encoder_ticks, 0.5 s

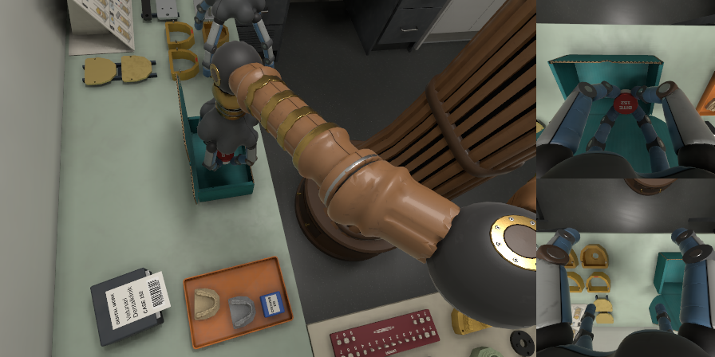R joints 51 85 -99 111 82 -83 16, 631 -220 1032, 0 0 -100, 70 71 0, 195, tips 0 -110 179, 110 0 179, 0 109 179, -110 0 179. L joints 27 85 -107 95 79 -72 27, 695 50 960, 7 0 -100, -72 70 -5, 34, tips 0 27 178, 27 1 178, 0 -27 178, -27 1 178. Torso joints 440. Base. Camera 744 397 1624, -19 -37 -91, -97 20 12
2624,3019,917,3316,2980,1105,2231,195,0,-110,179,110,0,179,0,109,179,-110,0,179,2355,3015,831,3132,2944,1225,2358,34,0,27,178,27,1,178,0,-27,178,-27,1,178,440,0,0,2048

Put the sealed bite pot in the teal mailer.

2624,3020,918,3316,2981,1104,2232,195,0,-110,179,110,0,178,0,110,179,-110,0,179,2260,3006,843,3070,2944,1221,2388,19,0,14,172,9,0,169,0,-8,169,-9,1,169,438,0,0,2048
